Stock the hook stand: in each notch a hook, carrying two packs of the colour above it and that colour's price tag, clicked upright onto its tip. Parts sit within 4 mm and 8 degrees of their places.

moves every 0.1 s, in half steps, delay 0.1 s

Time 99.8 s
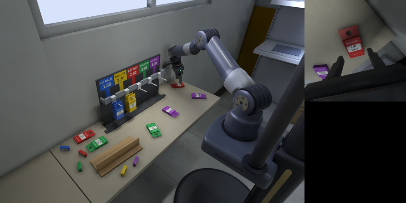C536 R553674550526597505477501597063e570573481

hold
hold
R498498496
hold
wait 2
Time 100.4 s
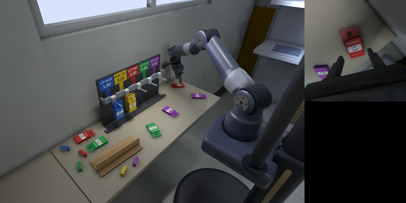C536 R553673549525597505477501597063e570573481

R501514498
R500530497
R500540497
R498538499
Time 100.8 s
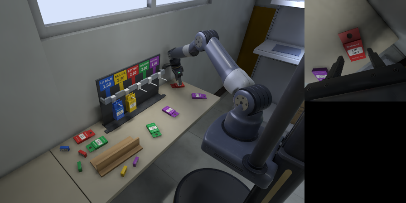C536 R553678549525597505477501597063e570575482

R500528500
R501514498
R501504498
hold
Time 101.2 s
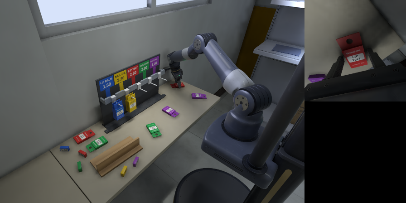C536 R553683549525597505477501597063e569579483

hold
hold
R501498498500498500483
hold
hold
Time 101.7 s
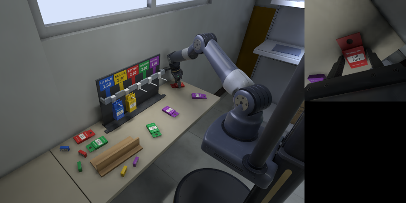C536 R553683549525597506476501597055e569579483

hold
R501490498
R501474496
R499460482502506507496
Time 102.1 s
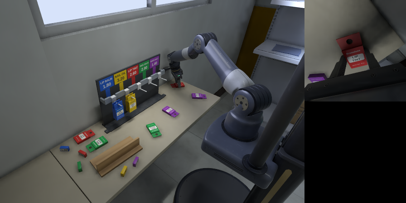C536 R553682549525597506476501597049e569578483

R496450456506512515500
R492450433508518522500
R488458416510524529500
R483464405514530534500
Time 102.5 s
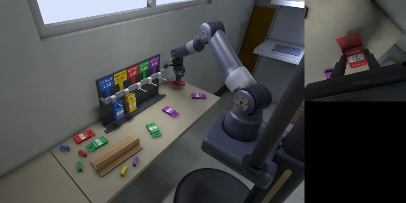C536 R551672538514599509487493599049e572563476

R481466398516536538500
R478470396517538539500
R473474392520542542500
R469474388520542542500
